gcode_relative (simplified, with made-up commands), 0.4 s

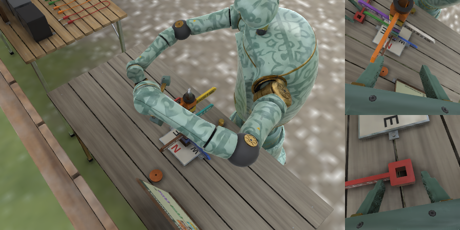R 545 20 741, -42 49 -77, 76 64 0, 68. L 461 318 1077, -30 -30 -91, -82 57 8, 68. Base. Camera 457 874 1871, 0 -58 -81, -100 1 -1

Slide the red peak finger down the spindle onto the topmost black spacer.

T1 G91 G1 X0.4 Y0.6 Z-8.7 A0.0 B0.2 C0.0 S27.8
